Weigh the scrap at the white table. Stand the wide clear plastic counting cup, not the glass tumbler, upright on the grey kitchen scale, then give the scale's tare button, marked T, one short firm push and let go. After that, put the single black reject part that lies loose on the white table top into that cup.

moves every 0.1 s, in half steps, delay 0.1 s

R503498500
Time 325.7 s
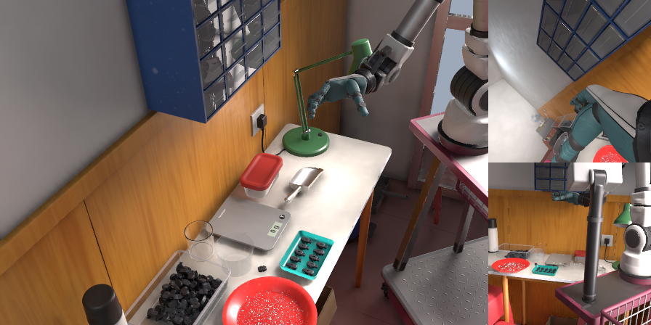C538 R539671512486512402401489513096t515488623i521606624m504606625r487607622e631597573

Rm500498500
Ri498500500m500481499r500489501
R503496497i496500500m500456485r500458494
Ri495500500m502445462r502437467
Rm502460457r503450448
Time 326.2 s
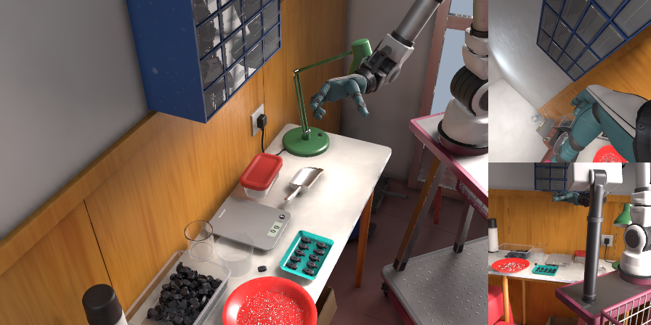C538 R539671512486512402401489513080t515488623i517606624m504560609r488562613e631597573

Ri498500500m502483470r502479458
Rm501496487r501496480
Rm500499494r500499493
Rt500501500i500499500m500500495r500500495
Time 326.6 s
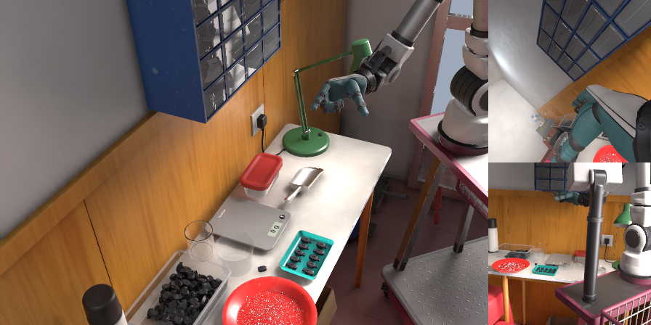C538 R539671512486512402401489513072t515488623i515605624m506544578r490539571e631597573

R497506500501504499500t500512501i500489501r500501496
R490516501503508494500t500515501i500487501
R479534501503514489500t500515501i500485501
R470548500505522485500t500513500i500486500
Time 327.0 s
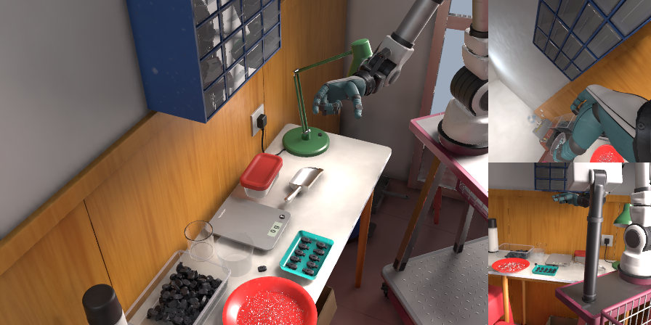C538 R536675513481514403402493518050t515502624i516591625m506544574r490540566e629597572

R462560500506528480500t500514500i500487500
R457564501508530479500t500513500i500488500
R456564500508530479500t500511500i500488500
R456564500508530479500t500509500i500495500
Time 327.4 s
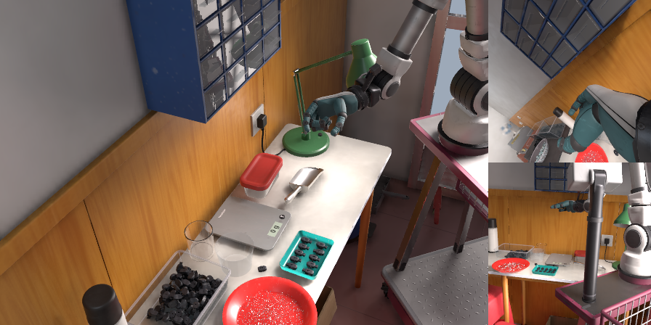C538 R528687513466521408406504535029t515516624i516577625m506544574r490540566e622599569

R456564500508530479500t500501500i500496500
R455566501509530478500t500502500
R455566501509530478500t500503499i500494499
R455564501508530479500t501516496i501484496m500500497r500500497
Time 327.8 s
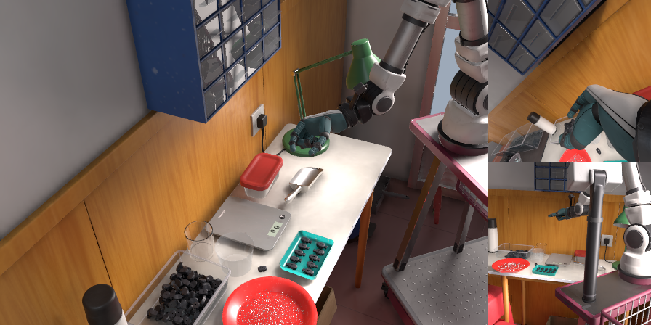C538 R518702514452532418417515554021t515521624i516571625m506544574r490540566e613602563

R455564501507530478500t500506499i500495499m500500499r500500499
R455566501507532478500t499497501i499505501m500500501r500500501
R456564500508530479500t499492502
R453562500508530479500
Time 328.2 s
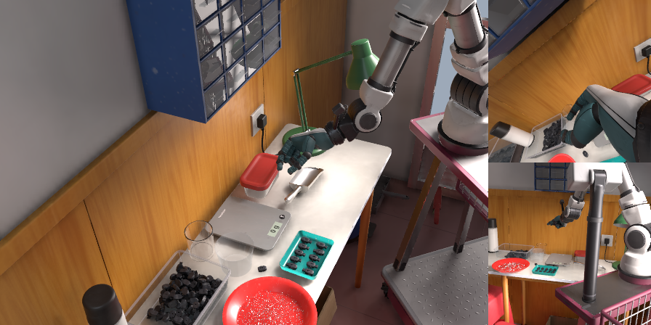C538 R506718515441546433436525573016t515525624i515568625m506543574r490540566e602610550

R452564501508530479500
R455564501508530479500
R455564501508530479500
R452564501508532479500
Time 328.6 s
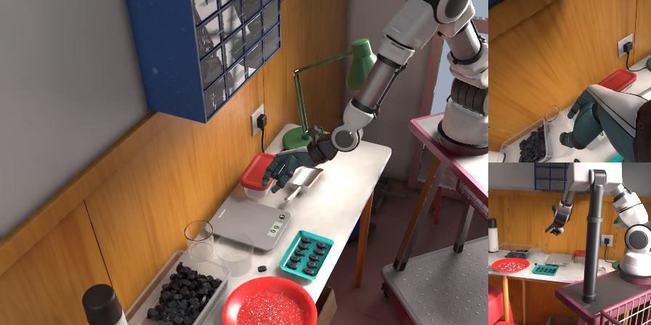C538 R497731515437557447455529584018t515523624i515570625m506544574r490540566e596617539

R449564498508530479500e456566443
R448568496508530479500e430568480
R448574496508530479500
R449574492506526480500
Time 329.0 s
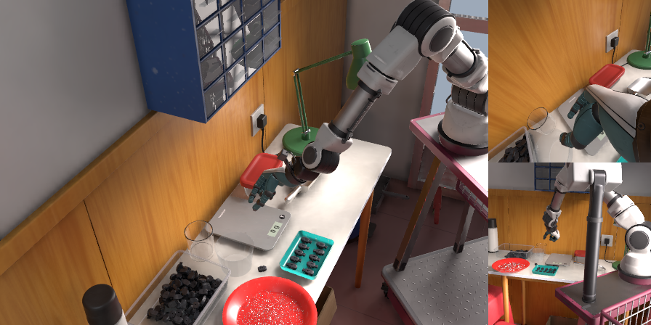C538 R486746515437569464478529593018t515523624i515570625m506544574r490540566e587630528

R455562490505520485500
R468542494502512490500
R482524495500506494500
hold
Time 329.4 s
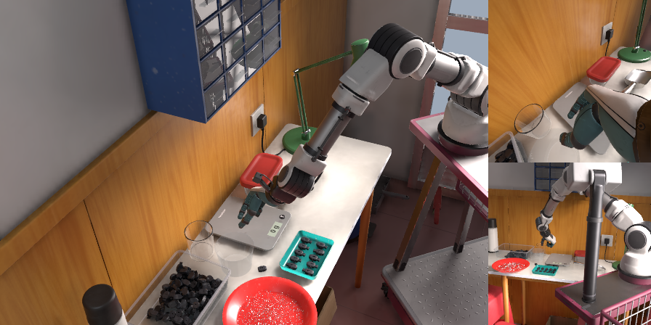C538 R477759514441576474493527596018t515523624i515570625m506544574r490540566e572645529

hold
hold
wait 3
R501492499
hold
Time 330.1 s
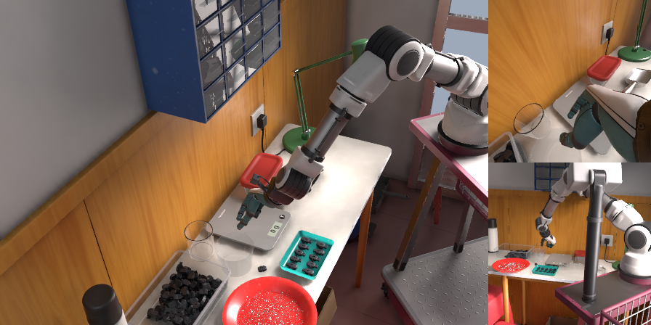C538 R477759514441576474493528596018t515523624i515570625m506544574r490540566e572646529

R503494500
hold
hold
R494508497t500501500
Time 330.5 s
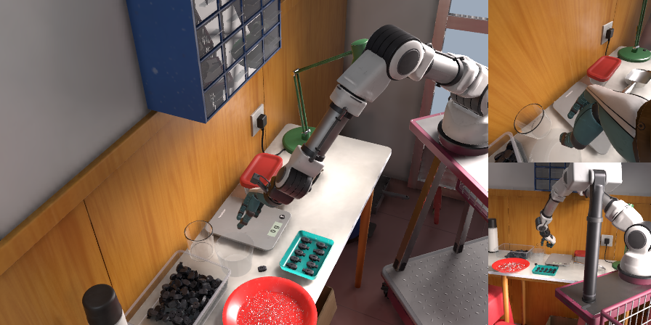C538 R477758514441576474493528596018t515523624i515570625m506544574r490540566e572645529

R486520494t501505499i501496499m500500499r500500499
R479532495t500503500i500497500m500500501r500500499
R479534495t500503500m500500499
R483534496t500502501i499499501m500500501r500500501
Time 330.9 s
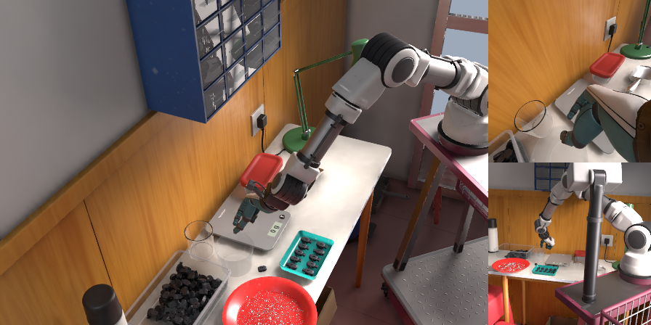C538 R473764513441576474493528596014t515527624i515567625m506543574r490540565e569650529

R487530495t500499500i500501500r500500501
R492524497t500504499i500495499m500500499r500500499
R496518498t500502500i500497500m500501500r500500499
R497510500t500504499i500496499m500500499
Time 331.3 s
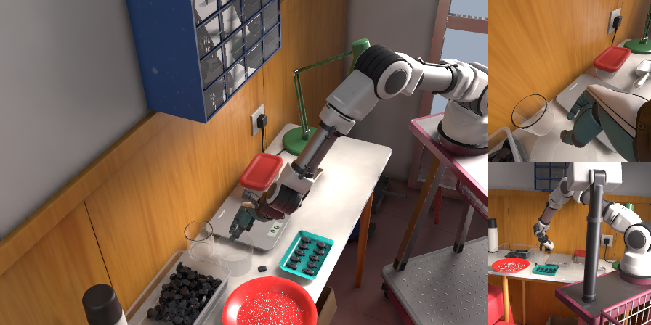C538 R471770512441576474493528596011t515529624i515565625m506543574r490540565e566656527

Rt501507499i501494499m500500498r500500498
Rt500498500i500501500m500500501r500500501
Rt500501500i500499500m500500501r500500501
Rt499501501i499499501
Rt500502501i500498501
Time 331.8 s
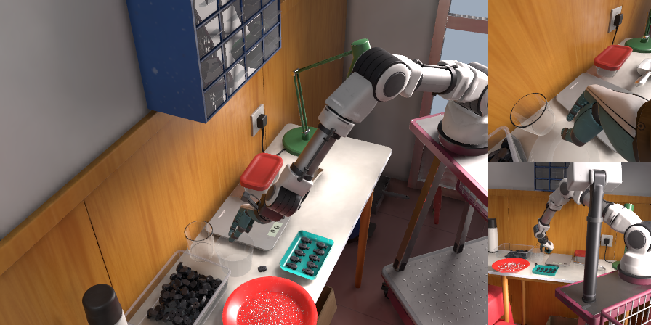C538 R470771512441576474493528596007t515531624i516563625m506544574r490540565e565658527

Rt500503501i500497501
Rt500504500i501495500
Rt500505500i501494500
Rt500505500i501494500
